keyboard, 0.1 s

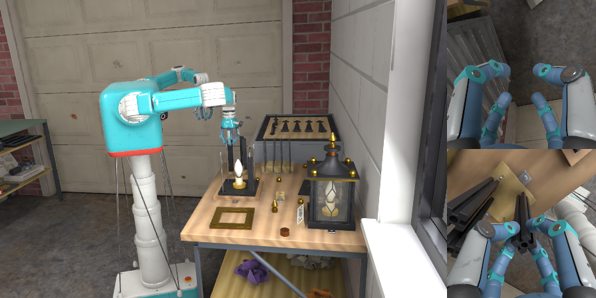R 6 485 1649, 0 100 0, -99 0 16, 14, tips 0 -12 122, 16 0 123, 0 16 122, -12 0 123. L -134 424 1968, 0 100 1, -95 0 -32, 41, tips 0 27 123, 26 0 123, 0 -27 123, -27 0 123. Base. Camera 645, -2 30 95, 100 6 0

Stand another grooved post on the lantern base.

R> z2 thumb 0 -1 0 ring -1 0 0
